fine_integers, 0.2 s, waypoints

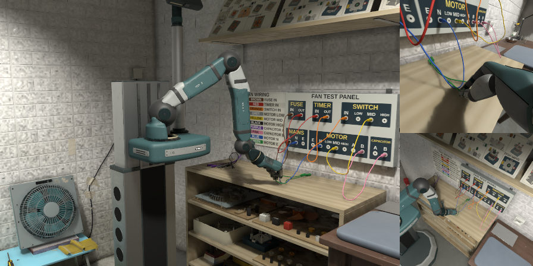R 271 467 32, -24 52 -82, 91 41 0, 0, tips 16 42 124, 17 50 125, 7 44 69. Base. Camera 1241 -838 457, -75 65 -14, 66 75 -1
27071,46662,3176,-14046,-21780,-4434,0,1556,4155,12427,1678,5023,12527,666,4408,6883,0,0,0

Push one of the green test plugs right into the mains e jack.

27370,46632,4691,-14060,-21781,-4434,0,1679,5456,11928,1929,3720,12027,666,4408,6585,-3,0,0
